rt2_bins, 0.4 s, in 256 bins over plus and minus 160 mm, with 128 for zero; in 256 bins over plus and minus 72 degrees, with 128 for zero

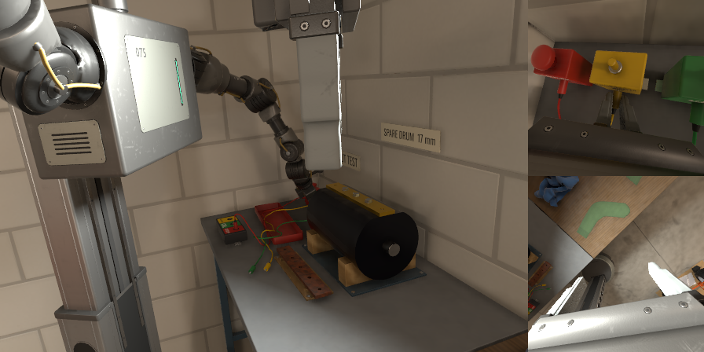R 473 -420 534, 0 0 -100, 0 -100 0, 110. L 358 722 58, 24 49 -84, 45 -82 -35, 14. Base. Camera 486 -689 577, -22 94 -26, 97 21 -9

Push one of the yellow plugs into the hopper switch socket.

0 128 128 128 128 128 128 0 131 129 128 128 128 128 255 128 128 128
